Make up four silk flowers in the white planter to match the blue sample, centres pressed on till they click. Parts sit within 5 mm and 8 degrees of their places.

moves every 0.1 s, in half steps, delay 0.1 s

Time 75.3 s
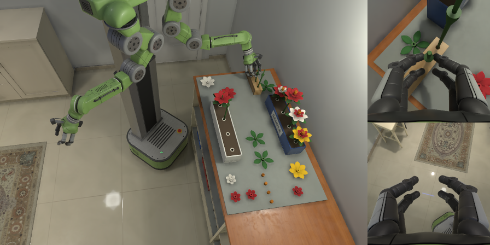C557 R354774403443578475460500592040t518472646i518528647m482528647r482472647e440730476 L622800536541582460430500429013t518514647i518485647m482485647r482515647e519748556

Lt500494500i500506500m500506500r500494500
Lt500499500i500501500m500506500r500494500
Lm500506499r500494499
Lt500496498i500506497m500503498r500497498
Lt500491496i500512495m500507496r500493496
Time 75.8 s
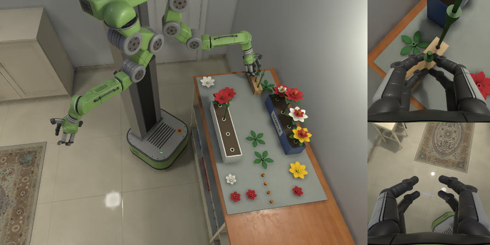C557 R354774403443578475460500592040t518472646i518528647m482528647r482472647e440730476 L622800536541582460430500429008t518511647i518487648m482493647r482507647e519748556

Lt500488495i500516493m500511494r500489494
Li500516493m500512494r500489494
L502492499r500489495
L504486495m500511495
L504472495i500513494
L500454500
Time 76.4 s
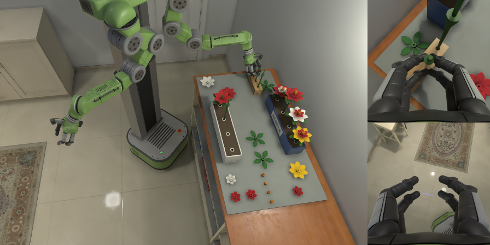C557 R354774403443578475460500592040t518472646i518528647m482528647r482472647e440730476 L622799536541582460430500429000t518507646i518492646m482494645r482506645e520748556

L495424503i500510496
L484400505i500509496
L469392500500504500500i500509496
L457390496498506501500
L461412494498506501500
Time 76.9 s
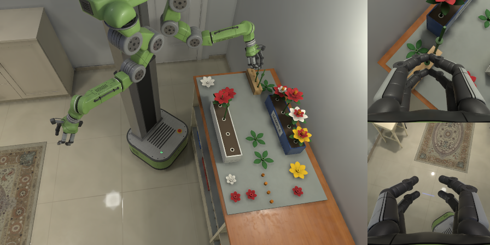C557 R354774403443578475460500592040t518472646i518528647m482528647r482472647e440730476 L620779535541582460429501429000t519505645i518495645m482495645r482506645e519743556

L481456495
hold
L500500500
Lt500497499i500504498m500505498r500495498
Lt500499499i500501499m500502499r500498499
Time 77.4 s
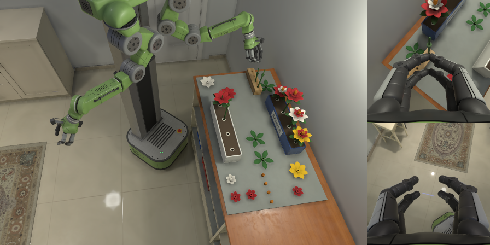C557 R354774403443578475460500592040t518472646i518528647m482528647r482472647e440730476 L615768534540582458428500431000t519506646i518495645m482495645r482506645e517740556

Lt500499499r500498499
L496512505t500501500i500499500m500500499r500500499
L496534512t500508500i500493501m500493500r500507500
L495560519500498500500t500513501i500487502m500486501r500513501
L494578525500496500500t500513500i500487501m500486501r500514501
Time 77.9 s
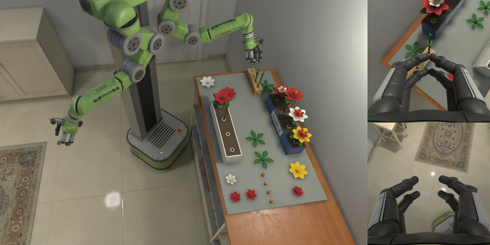C557 R354774403443578475460500592040t518472646i518528647m482528647r482472647e440730476 L615771535540582458427500431001t519509646i518492645m482492645r482508645e516741556

L493590530t500508501r500509501
L493594530502496499500t500502500m500496500
L506584517
L521568496
L529544482
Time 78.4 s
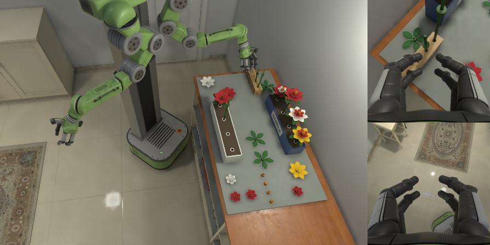C557 R354774403443578475460500592040t518472646i518528647m482528647r482472647e440730476 L614792542540582459429500429026t519521646i518479646m482479646r482521646e513747557

L529518475
L521500480
L506498491500498500500
hold
hold
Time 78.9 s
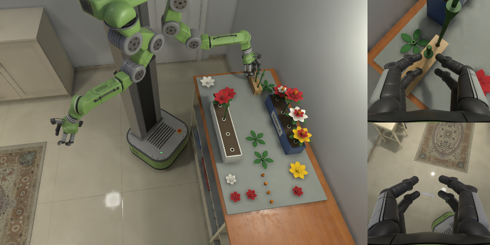C557 R354774403443578475460500592040t518472646i518528647m482528647r482472647e440730476 L621800537541582460430500429026t519521646i518479646m482479646r482521646e518748556

hold
hold
L502498499t500497500i500504500m500503500r500496500
L503500498t500496500i500505500m500504500r500495500
L503500498t500496500m500504500r500495500
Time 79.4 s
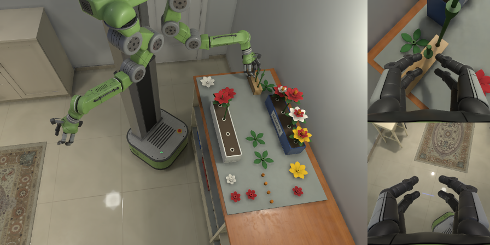C557 R354774403443578475460500592040t518472646i518528647m482528647r482472647e440730476 L621800537541582460430500429025t519520646i518479646m482479646r482521647e518748556

L504498500t500496500i500505500m500504500r500495500
L502498499t500496500i500505500m500504500r500495500
Lt500496500i500505500m500504500r500495500
L499500498t500496500i500505500m500504500r500495500
Lt500496500i500505500m500504500r500495500
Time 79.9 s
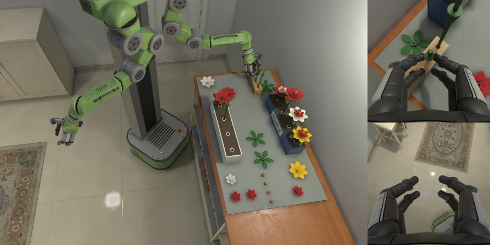C557 R354774403443578475460500592040t518472646i518528647m482528647r482472647e440730476 L622800537541582460430500429012t519514646i518486647m482485646r482513647e519748556

Lt500501500i500500499m500504500r500495500
Lt500501500i500500499m500504500r500495500
Lm500504500r500495500
Lm500505500r500497500
Lm500505500
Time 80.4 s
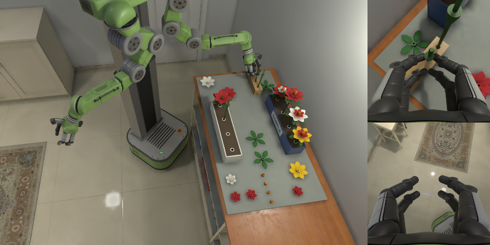C557 R354774403443578475460500592040t518472646i518528647m482528647r482472647e440730476 L622800537541582460430500429010t519513647i518488646m482490646r482506647e519748556

Lt500497499i500503499m500503499r500496498
L500498500t500493498i500508497m500507496r500490496
L500496500t500490496i500513495m500512493r500485493
L502492499t500492497i500511496m500511495r500487494
L502490499i500511496m500512495
L503488498r500487494
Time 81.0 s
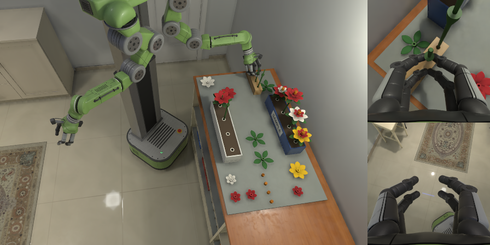C557 R354774403443578475460500592040t518472646i518528647m482528647r482472647e440730476 L622800537541582460430500429005t519511646i518489646m482493646r482504647e520747556

L501486497i500512496
L499486498i500512495m500512494
L498490501t500492497m500513494r500487493
hold
Lt500491496r500486493
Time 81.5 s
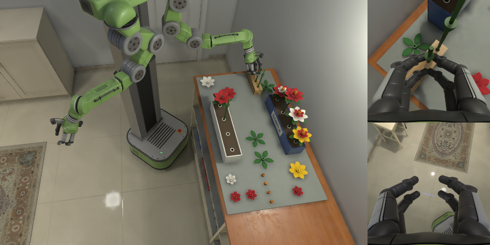C557 R354774403443578475460500592040t518472646i518528647m482528647r482472647e440730476 L623796536541582460430500429005t519511646i518490646m482493646r482504647e520747556

hold
L498496501
L498482501
L497464499
L497442495499502498500
L492424486
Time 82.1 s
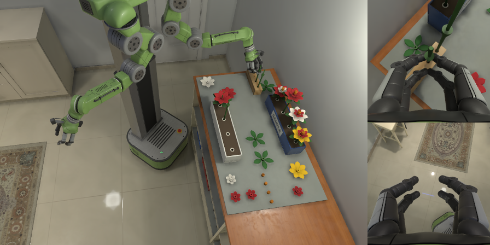C557 R354774403443578475460500592040t518472646i518528647m482528647r482472647e440730476 L622791536541582460430500429005t519511646i518490646m482493646r482504646e520746556

L478418469500506500500
L468420452500508500500
L462424439500510500500
L460430431499512503500
L461446421499510503500
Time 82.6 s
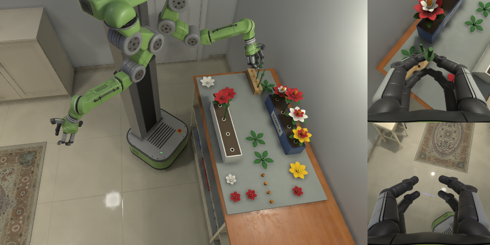C557 R354774403443578475460500592040t518472646i518528647m482528647r482472647e440730476 L616770524539581457426501433005t519511646i518490646m482493646r482504646e517741554

L463464413500508500500e489496486
L463482405500508500500e490502483
L464492403498508501500e492502484
L465494402498508501500e497498483
L467496400498508501500e502498480
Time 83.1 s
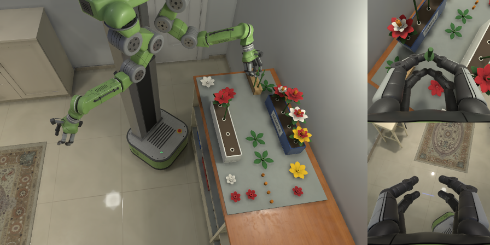C557 R354774403443578475460500592040t518472646i518528647m482528647r482472647e440730476 L606764500536582455421501438005t519511646i518490646m482493646r482504646e514739550

L470494401498506501500e505498478
L470492401498504501500e508498474
L468490402e508496471
Re500498500 L468492402499502498500e510496466
L468494402499506498500
